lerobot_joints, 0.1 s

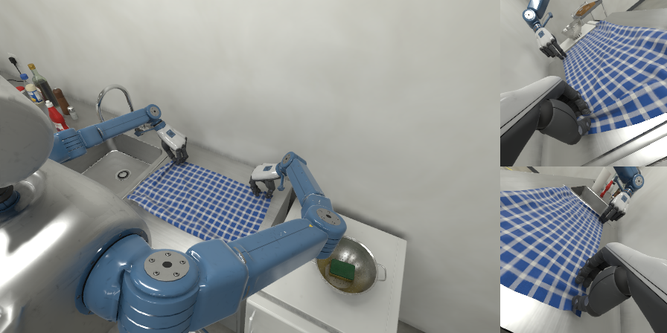R joints 60 29 -82 60 108 -56 -75, 792 -136 82, 1 0 -100, 0 100 0, 28, tips 21 34 178, 34 81 178, 9 84 178, -14 57 94, -30 55 85. L joints 48 35 -49 49 95 -77 -93, 781 361 78, -1 -2 -100, 0 100 -2, 0, tips 23 -61 171, 32 -80 176, 8 -81 175, -14 -59 80, -31 -59 72. Torso joints 636. Camera -10 -437 1149, 63 29 -72, 45 -89 3
{"right_j1.pos": 60.4, "right_j2.pos": 28.8, "right_j3.pos": -81.7, "right_j4.pos": 59.6, "right_j5.pos": 107.9, "right_j6.pos": -55.6, "right_j7.pos": -75.2, "right_grip.pos": 20, "right_thumb_x.pos": 20.6, "right_thumb_y.pos": 33.8, "right_thumb_z.pos": 177.9, "right_index_x.pos": 33.9, "right_index_y.pos": 81.2, "right_index_z.pos": 178.3, "right_middle_x.pos": 8.6, "right_middle_y.pos": 84.4, "right_middle_z.pos": 178.2, "right_ring_x.pos": -14.2, "right_ring_y.pos": 57.2, "right_ring_z.pos": 93.8, "right_little_x.pos": -30.3, "right_little_y.pos": 55.4, "right_little_z.pos": 84.6, "left_j1.pos": 48.0, "left_j2.pos": 35.0, "left_j3.pos": -49.2, "left_j4.pos": 49.3, "left_j5.pos": 95.3, "left_j6.pos": -77.3, "left_j7.pos": -92.8, "left_grip.pos": 0, "left_thumb_x.pos": 23.4, "left_thumb_y.pos": -60.5, "left_thumb_z.pos": 171.4, "left_index_x.pos": 32.4, "left_index_y.pos": -80.0, "left_index_z.pos": 175.5, "left_middle_x.pos": 8.3, "left_middle_y.pos": -81.0, "left_middle_z.pos": 174.8, "left_ring_x.pos": -13.9, "left_ring_y.pos": -59.2, "left_ring_z.pos": 80.1, "left_little_x.pos": -31.0, "left_little_y.pos": -59.1, "left_little_z.pos": 72.4, "t1.pos": 636.2}

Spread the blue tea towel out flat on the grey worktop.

{"right_j1.pos": 60.3, "right_j2.pos": 28.3, "right_j3.pos": -82.5, "right_j4.pos": 58.7, "right_j5.pos": 110.0, "right_j6.pos": -54.8, "right_j7.pos": -76.9, "right_grip.pos": 8, "right_thumb_x.pos": 21.6, "right_thumb_y.pos": 45.8, "right_thumb_z.pos": 176.9, "right_index_x.pos": 33.9, "right_index_y.pos": 75.1, "right_index_z.pos": 178.3, "right_middle_x.pos": 8.6, "right_middle_y.pos": 78.4, "right_middle_z.pos": 178.2, "right_ring_x.pos": -14.3, "right_ring_y.pos": 57.2, "right_ring_z.pos": 94.2, "right_little_x.pos": -30.0, "right_little_y.pos": 55.3, "right_little_z.pos": 85.2, "left_j1.pos": 47.8, "left_j2.pos": 34.7, "left_j3.pos": -49.5, "left_j4.pos": 49.3, "left_j5.pos": 95.0, "left_j6.pos": -76.9, "left_j7.pos": -92.7, "left_grip.pos": 0, "left_thumb_x.pos": 24.4, "left_thumb_y.pos": -78.5, "left_thumb_z.pos": 164.4, "left_index_x.pos": 31.2, "left_index_y.pos": -69.3, "left_index_z.pos": 172.5, "left_middle_x.pos": 8.3, "left_middle_y.pos": -71.0, "left_middle_z.pos": 170.8, "left_ring_x.pos": -14.9, "left_ring_y.pos": -61.2, "left_ring_z.pos": 79.1, "left_little_x.pos": -30.6, "left_little_y.pos": -59.5, "left_little_z.pos": 72.3, "t1.pos": 634.7}
